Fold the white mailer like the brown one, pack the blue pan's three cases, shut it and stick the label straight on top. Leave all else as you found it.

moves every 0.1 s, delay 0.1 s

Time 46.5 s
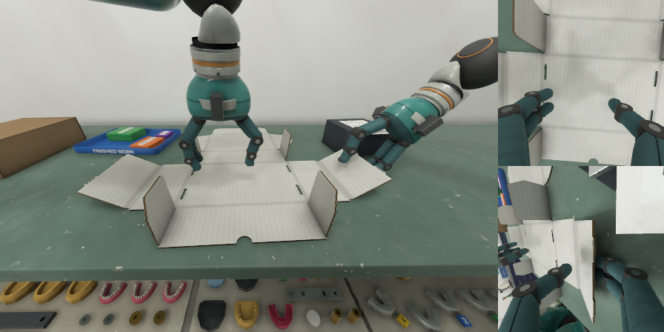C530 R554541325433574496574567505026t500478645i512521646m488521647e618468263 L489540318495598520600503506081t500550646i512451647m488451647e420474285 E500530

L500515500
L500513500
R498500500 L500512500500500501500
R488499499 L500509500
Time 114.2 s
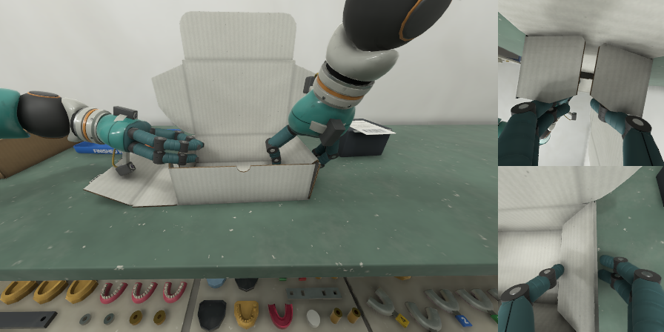C530 R523539322489588547599507511048t500468645i512535646m488532646e584439279 L475532322596526505492513599029t500522645i512476646m488476646e383495257 E500530

R503505501504502497500t500505500i500496500m500496500 L499505501
R502504501503501497500
Rt500504500i500497500m500496500
Rt500505499i500496500m500496500 L500505501
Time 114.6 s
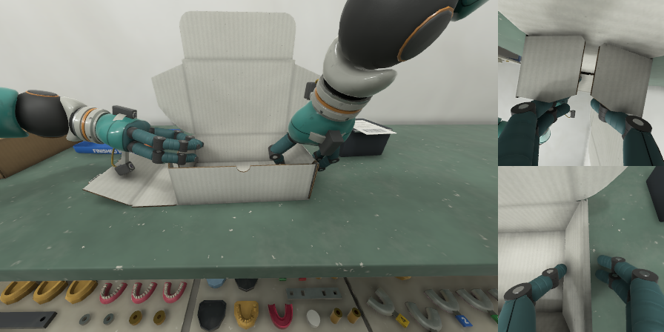C530 R524540322493586551600503509041t500471645i512531646m488528646e583441280 L475532322596526505492513599030t500523645i512476646m488476646e383495257 E500530

R500500501t500506499i500495500m500495500 L500500501500500500500
Rt500507498i500495499m500495499
Rt500508498i500495499m500495499 L500501501
Rt500508498i500494499m500495499
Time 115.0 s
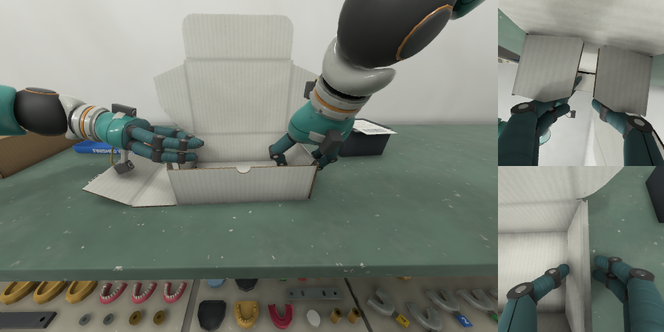C530 R524540323493586551600503509031t500476644i512526646m488523645e583440280 L475531321596527504492513599032t500525645i512476646m488476646e382494257 E500530

Rt500508498i500494499m500495499
Rt500508498i500494499m500495499
Rt500508498i500495499m500494499
R501502499t500508498i500495499m500494499 L500504501
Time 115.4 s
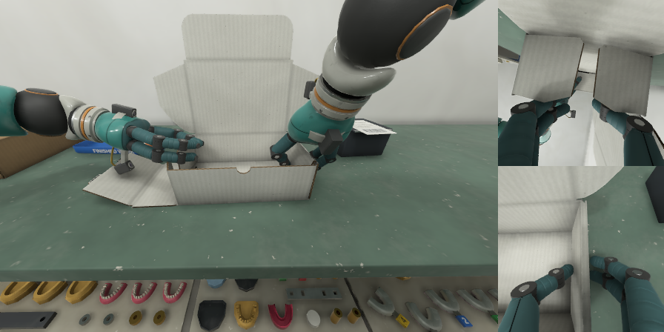C530 R524540323493586551600503509019t500483643i512520645m488517644e583441280 L475531321596527504492513599032t500525645i512476646m488476646e382495257 E500530

R502503498t500509498i500495499m500494499 L500506501499499499500
R503504498501501499500t500508498i500494499m500493499 L499507500
R502504499502503496500t500506499 L499507500
R501503500503504495500t500503500i500498500m500497500
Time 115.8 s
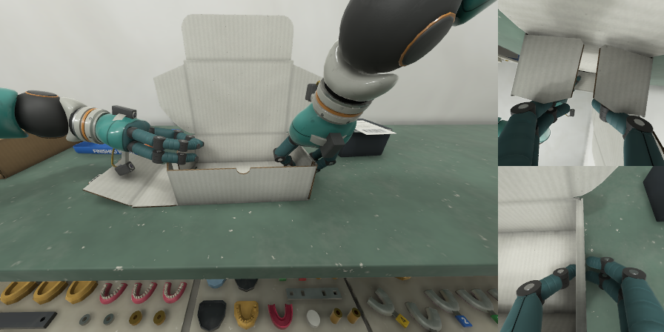C530 R525541322496585553600500507007t500489642i512514644m488512644e582442280 L475532322596526505491513599032t500525645i512475646m488476646e382495257 E500530

R501503500504503495500t500504500i500498501m500497500 L500507501499500499500
R502503500504503496500t500506498i500497500m500495499
R502503501504503497500t500509497i500495499m500493498
R502503501504502498500t500511495i500494498m500492497
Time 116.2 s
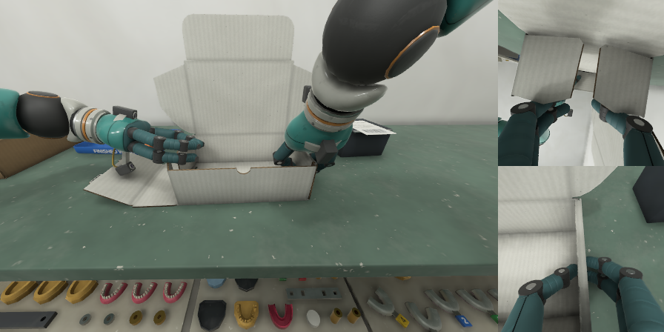C530 R525541322503582558600494503005t500489643i512512644m488511644e578443282 L475532322597526505492513599031t500524645i512475646m488476646e383495257 E500530

Rt500512494i500494497m500491496
R503503501502500500500t500515493i500491497m500488496
R504504501t500516493
R504504501501500501500i500490497m500487496
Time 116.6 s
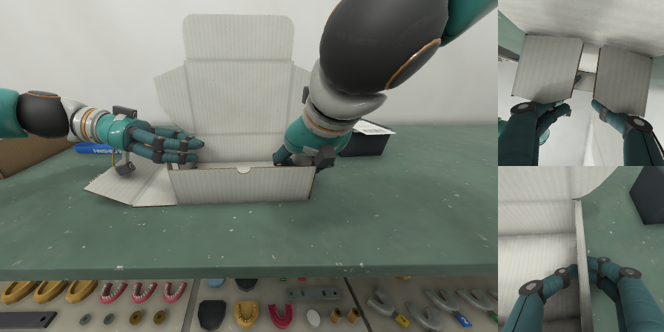C530 R525541322503579561600494503004t500489643i512511644m488510644e578444282 L475532322596526505492513599031t500524645i512475646m488476646e383495257 E500530

R504504501501500501500t500517492i500491496m500488495
hold
hold
L502492497506503504500
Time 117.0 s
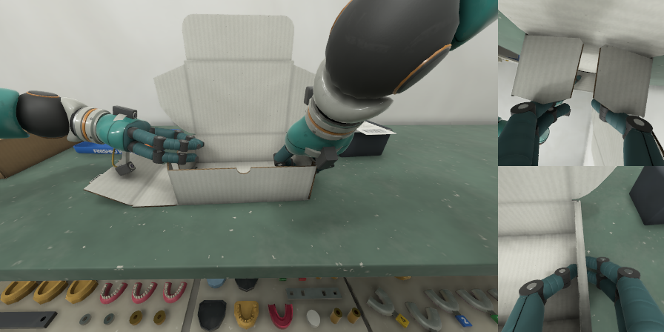C530 R525541322502579562600495503004t500489643i512510644m488510644e579444282 L475532322596526505492513599031t500524645i512475646m488476646e383495257 E500530

L505479494513506510500
L508475492519508513500
R504504501 L509483491522510515500t500501500m500499500
R503504501500500500500 L511489492524511516500
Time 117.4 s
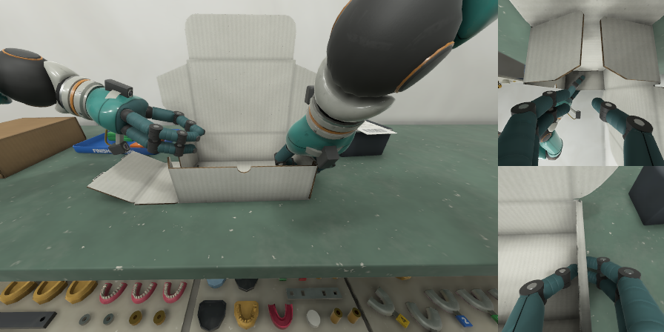C530 R526541322502579562600495503004t500490643i512511644m488510644e579444282 L477524318591542502503487599032t500525645i512476646m488476646e380484258 E500530

L515491495525510516500t500496500i500503500m500503500
L522493500526509514500i500504500m500504500
L528494506527510512500t500495500i500504500
L531495509527510511500t500497500i500504500m500504500
